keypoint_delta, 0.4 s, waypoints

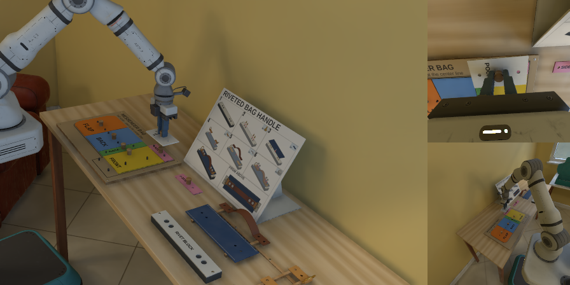R -110 869 1658, 0 100 0, 59 0 -81, 17. Camera 955, 4 47 88, 100 -9 0

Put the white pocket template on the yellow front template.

R469499454501500476496500524
